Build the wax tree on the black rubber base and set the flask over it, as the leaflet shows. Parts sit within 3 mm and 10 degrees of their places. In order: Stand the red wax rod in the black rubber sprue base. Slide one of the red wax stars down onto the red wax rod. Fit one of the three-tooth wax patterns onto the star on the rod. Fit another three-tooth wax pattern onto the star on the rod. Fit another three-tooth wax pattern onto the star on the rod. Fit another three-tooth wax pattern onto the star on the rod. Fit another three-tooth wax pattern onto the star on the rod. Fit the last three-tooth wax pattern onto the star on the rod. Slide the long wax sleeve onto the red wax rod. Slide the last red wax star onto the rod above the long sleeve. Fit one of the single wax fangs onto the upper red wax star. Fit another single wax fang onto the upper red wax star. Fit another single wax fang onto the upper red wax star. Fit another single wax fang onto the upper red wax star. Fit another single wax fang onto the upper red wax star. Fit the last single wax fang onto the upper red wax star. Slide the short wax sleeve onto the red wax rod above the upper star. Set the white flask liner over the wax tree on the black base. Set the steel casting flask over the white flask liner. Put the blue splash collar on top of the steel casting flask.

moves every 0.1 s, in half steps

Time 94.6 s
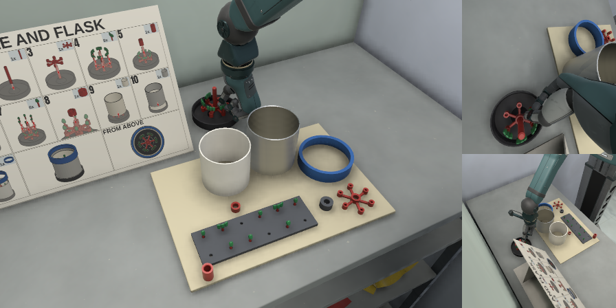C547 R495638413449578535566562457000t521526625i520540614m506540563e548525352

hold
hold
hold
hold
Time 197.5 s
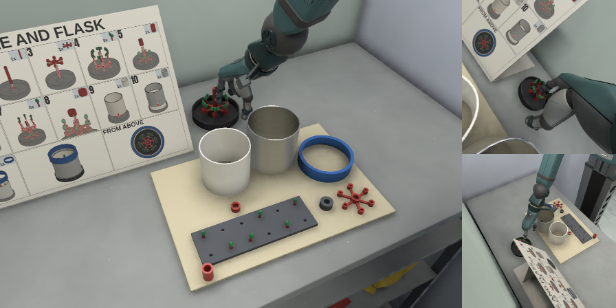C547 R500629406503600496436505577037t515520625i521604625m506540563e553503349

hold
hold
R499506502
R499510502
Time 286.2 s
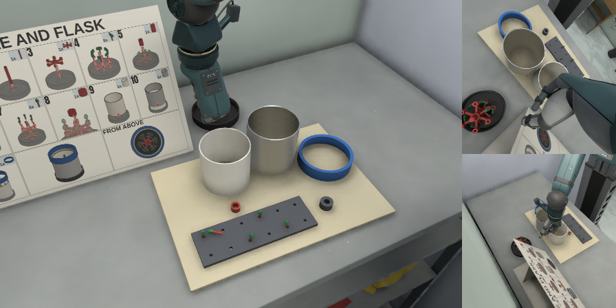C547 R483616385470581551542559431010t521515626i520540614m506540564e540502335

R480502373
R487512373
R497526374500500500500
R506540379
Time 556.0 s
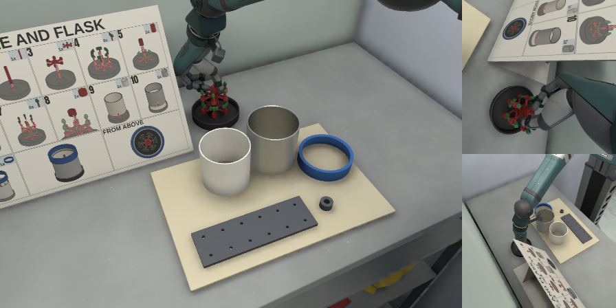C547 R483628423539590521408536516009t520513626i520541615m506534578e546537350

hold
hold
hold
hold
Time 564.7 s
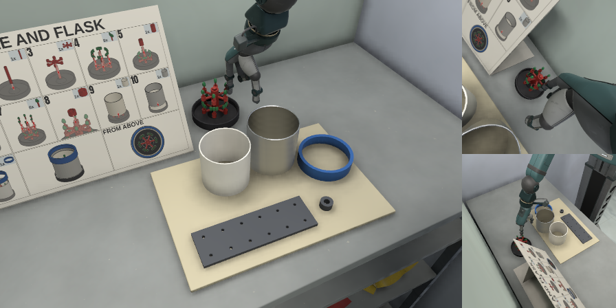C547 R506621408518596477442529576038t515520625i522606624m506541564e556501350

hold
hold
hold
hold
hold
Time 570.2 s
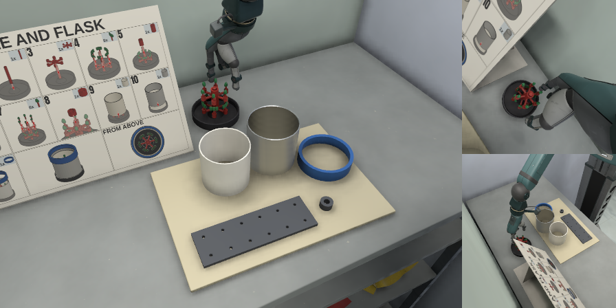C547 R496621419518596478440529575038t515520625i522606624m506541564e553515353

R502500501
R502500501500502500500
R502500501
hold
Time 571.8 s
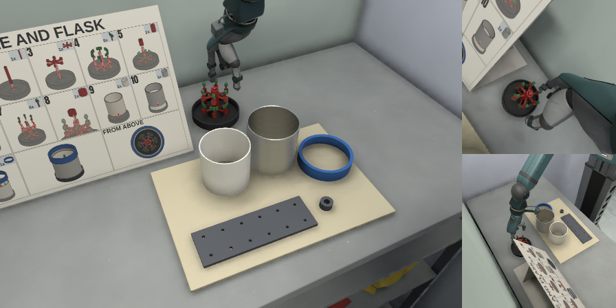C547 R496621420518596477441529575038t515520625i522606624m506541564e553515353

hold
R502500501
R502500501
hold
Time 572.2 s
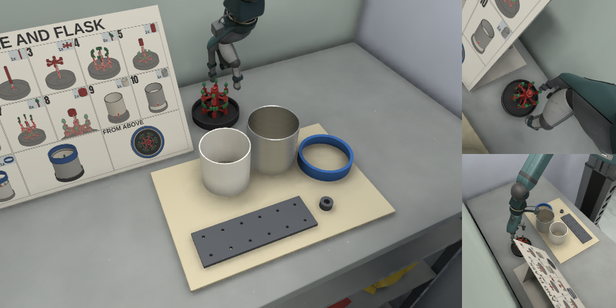C547 R496621420518596477441529575038t515520625i522606624m506541564e553515354

hold
hold
hold
hold
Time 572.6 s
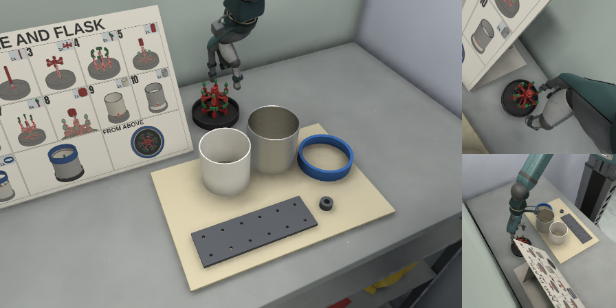C547 R496621420518596477441529575038t515520625i522606624m506541564e553515354

hold
hold
hold
hold
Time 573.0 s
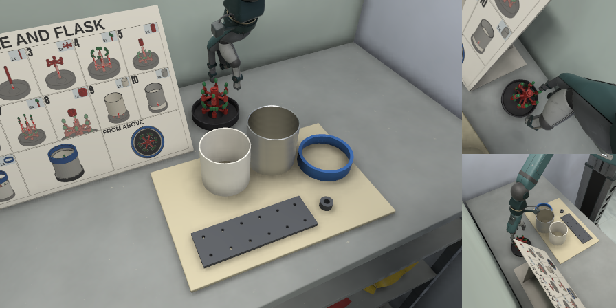C547 R496621420518596477441529575038t515520625i522606624m506541564e553515354

hold
hold
hold
hold
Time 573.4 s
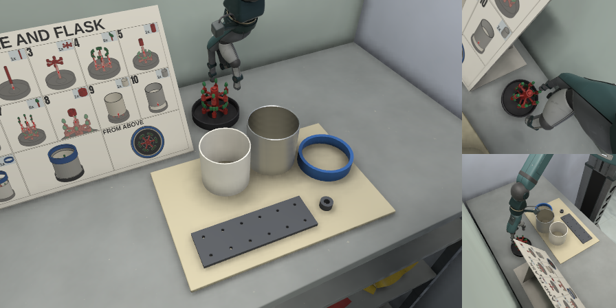C547 R496621420518596477441529575038t515520625i522606624m506541564e553515354

hold
hold
hold
hold
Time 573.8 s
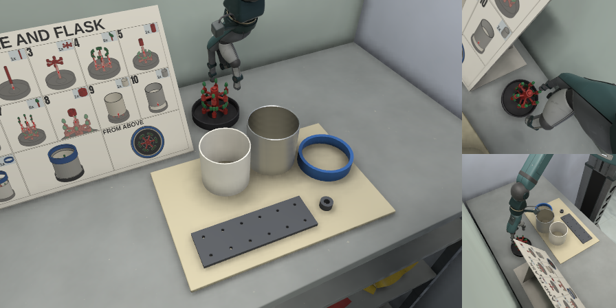C547 R496621420518596477441529575038t515520625i522606624m506541564e553515354

hold
hold
hold
R502498501
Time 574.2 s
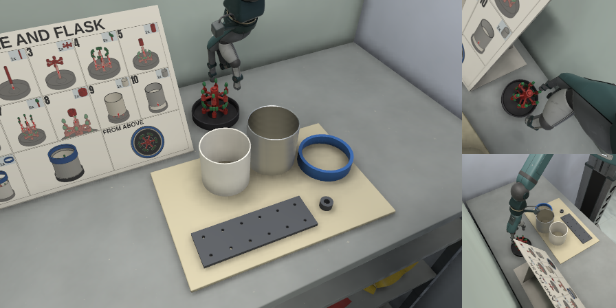C547 R496621420518596477441529575038t515520625i522606624m506541564e553515354

hold
R502500501
hold
R500500503
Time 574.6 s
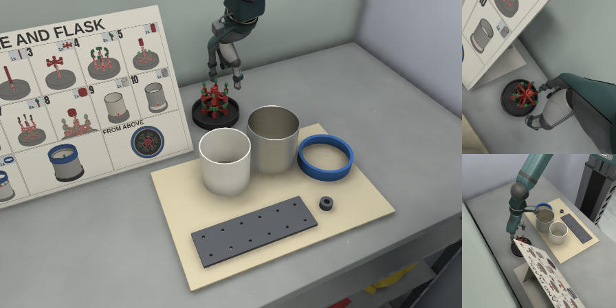C547 R497621420518596477441529576038t515520625i522606624m506541564e553515354

hold
hold
R500500500
R499500502
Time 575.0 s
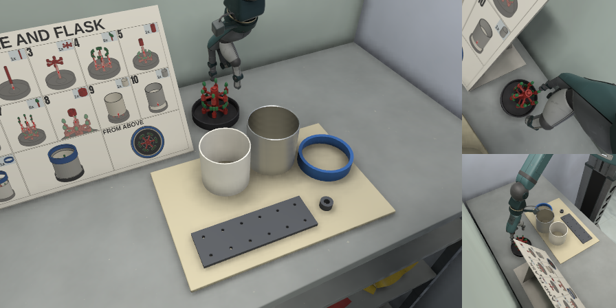C547 R497621420518596477441529576038t515520625i522606624m506541564e553515354

hold
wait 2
R498500499
hold
R498502499
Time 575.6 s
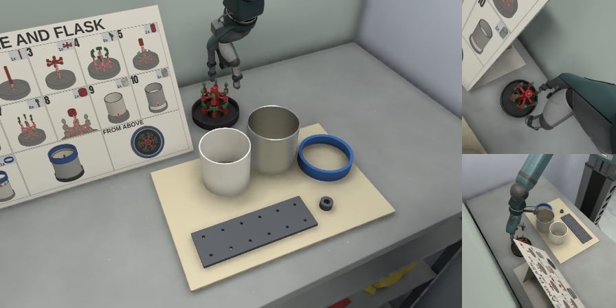C547 R496621420518596477441529576038t515520625i522606624m506541564e553516354

R498502499
hold
R498500499
R498500496
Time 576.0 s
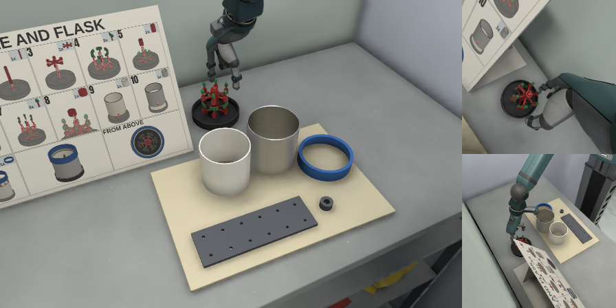C547 R496622420518596477441529575038t515520625i522606624m506541564e553516354

hold
hold
R500500497
hold
R500500497
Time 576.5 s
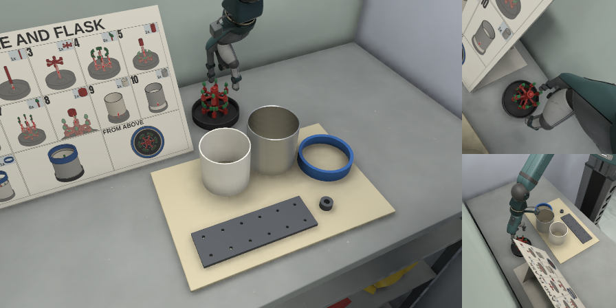C547 R496622419518596477441529575038t515520625i522606624m506541564e553515353

hold
R501500498
R503500500
hold
R502498501
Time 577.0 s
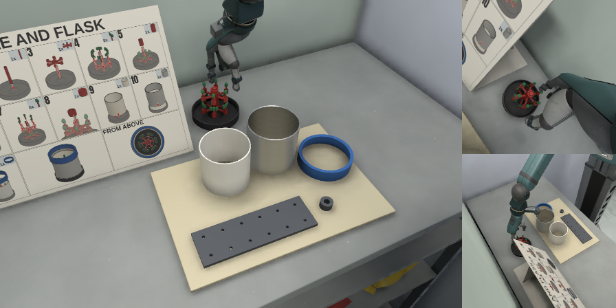C547 R496622419518596477441529575038t515520625i522606624m506541564e553515353

R502500501
R503500503
hold
hold
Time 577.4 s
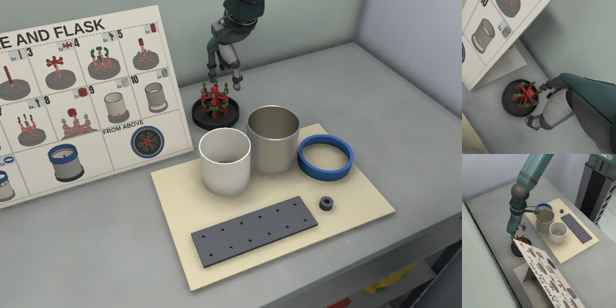C547 R496622420518596477441529575038t515520625i522606624m506541564e553515354

hold
hold
hold
hold
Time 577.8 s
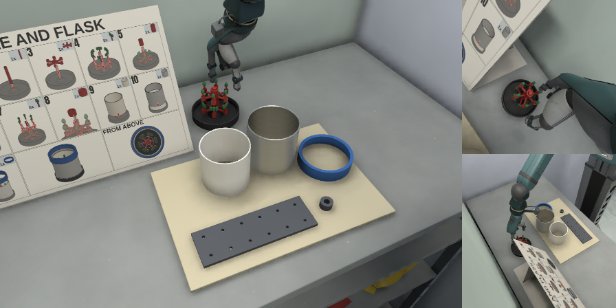C547 R496622420518596477441529575038t515520625i522606624m506541564e553515354

hold
hold
hold
hold
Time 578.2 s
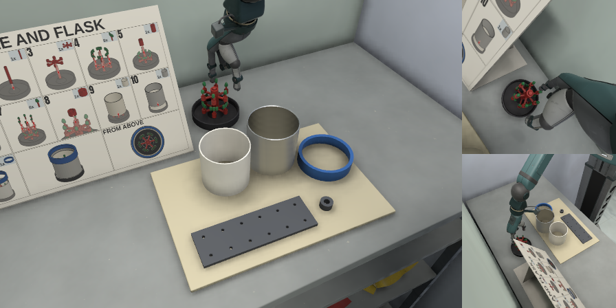C547 R496622420518596477441529575038t515520625i522606624m506541564e553515354

hold
hold
hold
hold
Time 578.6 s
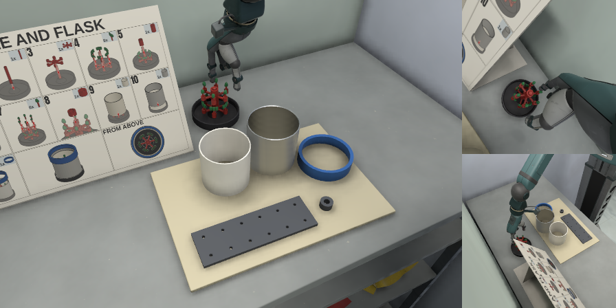C547 R496622420518596477441529575038t515520625i522606624m506541564e553515354

hold
hold
hold
hold
hold
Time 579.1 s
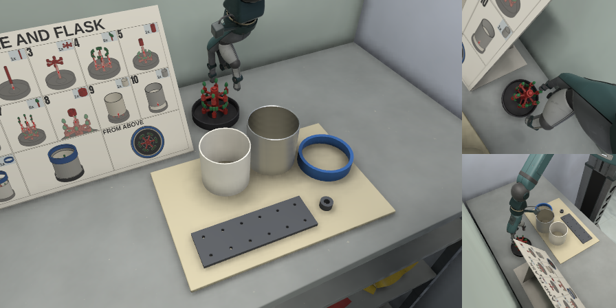C547 R496622420518596477441529575038t515520625i522606624m506541564e553515354

hold
R498500499
hold
hold
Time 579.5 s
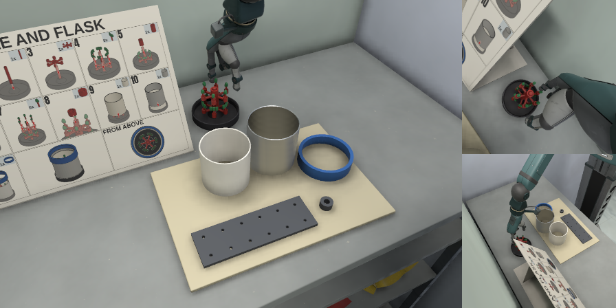C547 R496622419518596477441529575038t515520625i522606624m506541564e553515353

hold
hold
R501500498
hold
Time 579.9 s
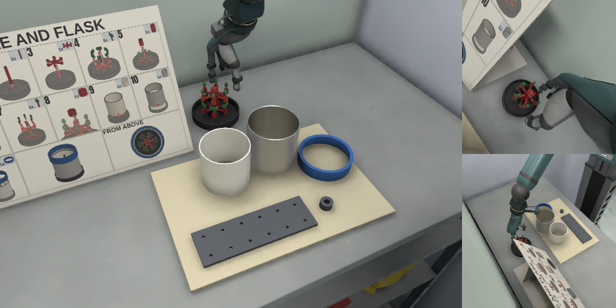C547 R496622419518596477441529575038t515520625i522606624m506541564e553515353

R501498498
hold
R498500499
R498500499
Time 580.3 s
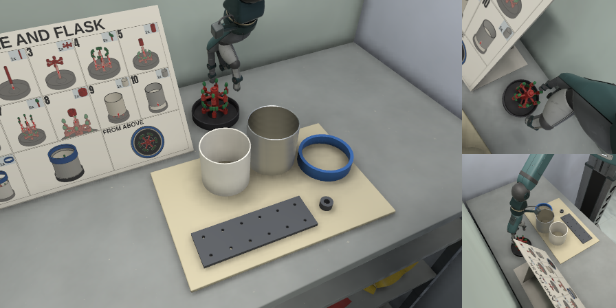C547 R496622419518596477441529575038t515520625i522606624m506541564e553515353

R500500497
hold
hold
hold
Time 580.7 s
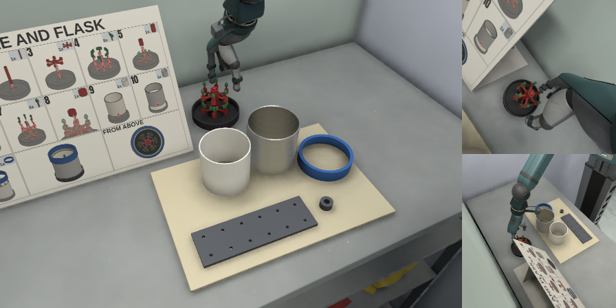C547 R496622419518596477441529575038t515520625i522606624m506541564e553514353

hold
hold
hold
hold
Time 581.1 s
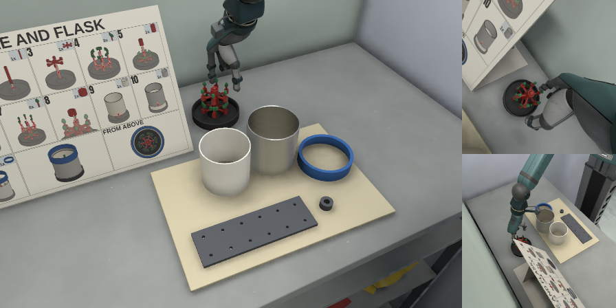C547 R496622419518596477441529575038t515520625i522606624m506541564e553514353

hold
hold
hold
hold
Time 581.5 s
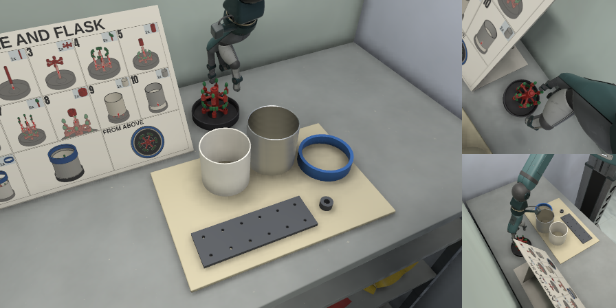C547 R496622419518596477441529575038t515520625i522606624m506541564e553514353

hold
hold
hold
hold
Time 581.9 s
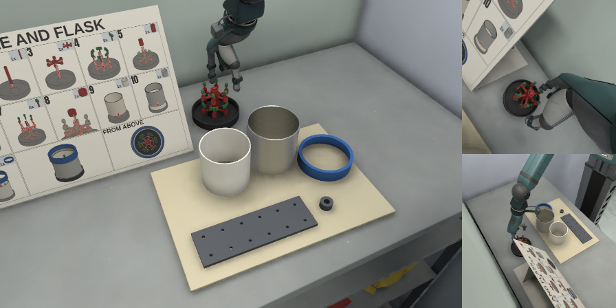C547 R496622419518596477441529575038t515520625i522606624m506541564e553514353

hold
hold
hold
hold
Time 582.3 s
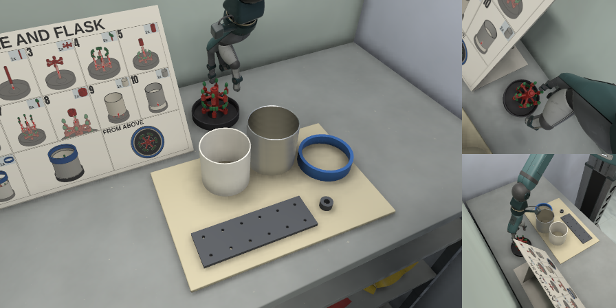C547 R496622419518596477441529575038t515520625i522606624m506541564e553514353

hold
hold
hold
hold
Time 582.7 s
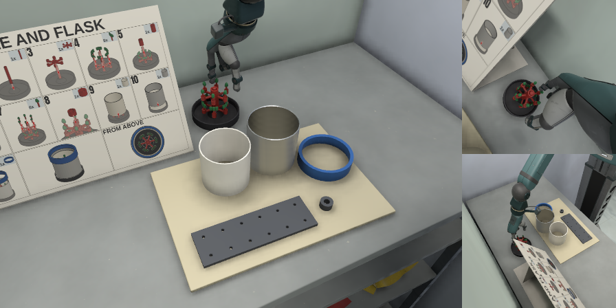C547 R496622419518596477441529575038t515520625i522606624m506541564e553514353

hold
R497500500
R496498502500498500500
R497494500
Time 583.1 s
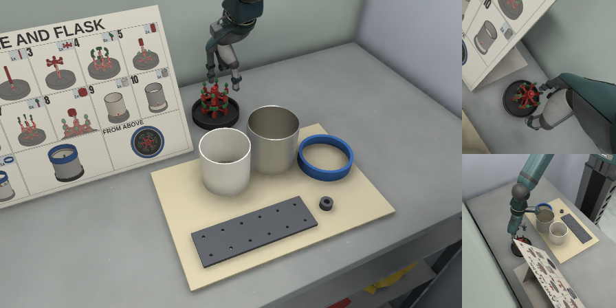C547 R496621419518596477441529575038t515520625i522606624m506541564e553515353

R500488500
R500484500
R500482500
R500486500497504500500
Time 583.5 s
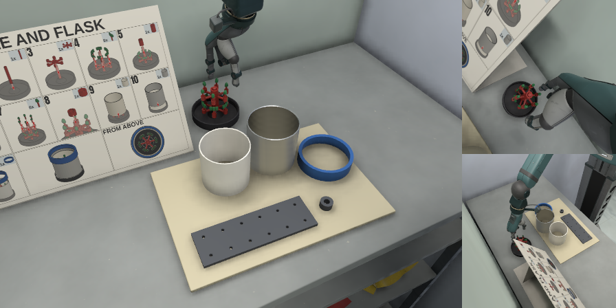C547 R496618419518596477441529575038t515520625i522606624m506541564e553513353

R501490498497508500500
R504494495496518505500
R506496489494530508500
R507498488490542512500
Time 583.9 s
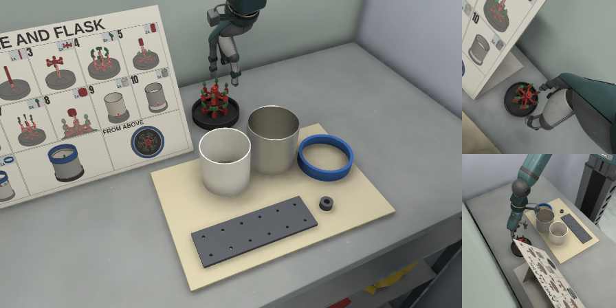C547 R496617417510595471452530583038t515520625i522606624m506541564e553510352

R509500486489550514500
R506498489489550514500
R505498491490546512500
R504500493492534509500
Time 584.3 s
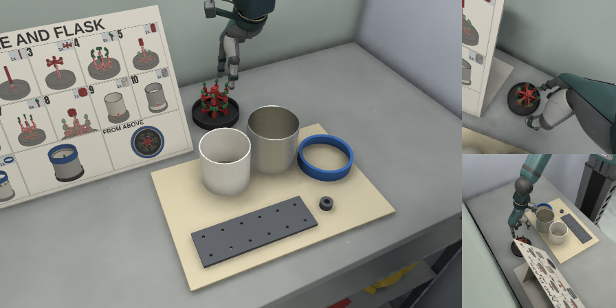C547 R496617415489593464480533592038t515520625i522606624m506541564e555506352

R503504497495520506500
R501510498
R501516498500502500500
R500514500
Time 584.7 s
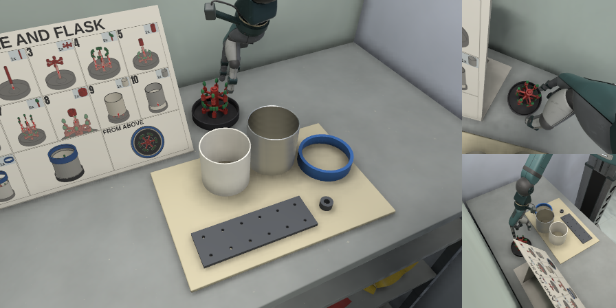C547 R496619414485592464485534593038t515520625i522606624m506541564e555506352

R500512500
R500510500
R500508500
hold
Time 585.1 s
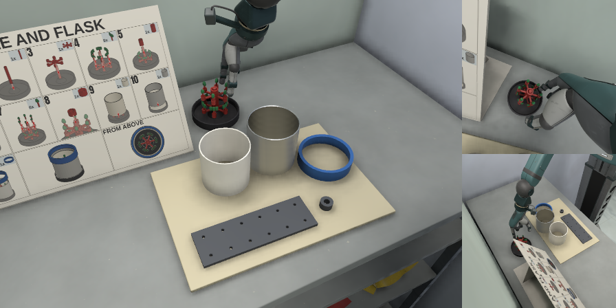C547 R496621414485592464485534593038t515520625i522606624m506541564e554508352

R500502500
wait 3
R500500500
R500502500
R499502502
hold
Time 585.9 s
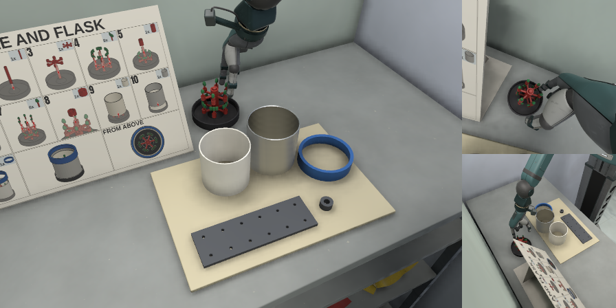C547 R496621414485592464485534593038t515520625i522606624m506541564e554509352

R497500500
hold
R497500500
hold
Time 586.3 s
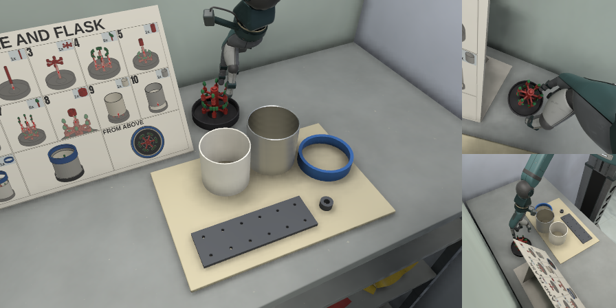C547 R496621414485592464485534593038t515520625i522606624m506541564e554509352

hold
hold
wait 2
R499498502
hold
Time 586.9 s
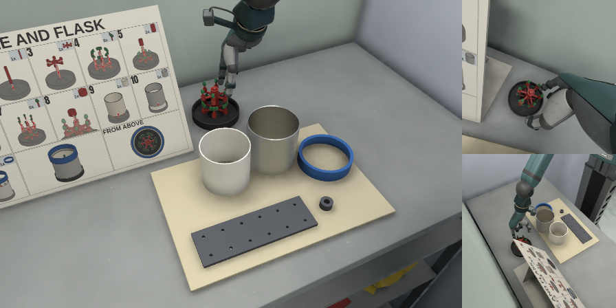C547 R495621415485592464485534593038t515520625i522606624m506541564e554509352

hold
R499500502
R500500503
hold
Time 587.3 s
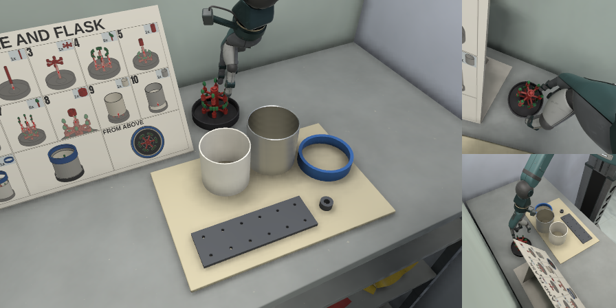C547 R495621415485592464485534593038t515520625i522606624m506541564e554509352

hold
hold
hold
hold
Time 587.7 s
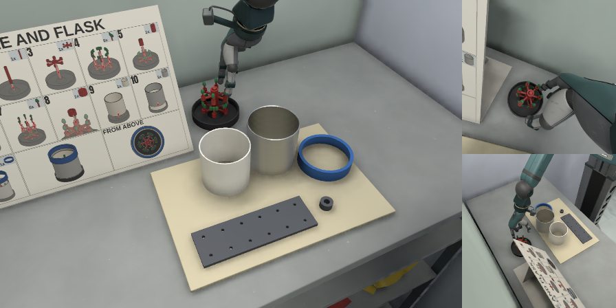C547 R495621415485592464485534593038t515520625i522606624m506541564e554509353

hold
hold
hold
hold
